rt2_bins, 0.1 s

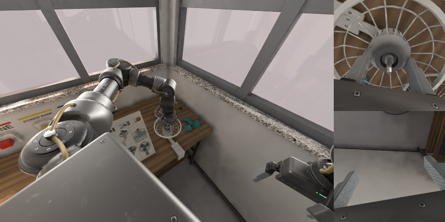R 356 -152 336, 0 0 -100, 0 100 0, 110. L 462 335 120, 0 0 -100, 5 100 0, 56. Base. Head 40 45. Camera 113 52 708, 55 45 -70, 64 -77 0

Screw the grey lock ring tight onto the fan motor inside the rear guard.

0 128 128 128 128 128 128 0 128 128 128 128 128 128 140 128 128 128 128 128
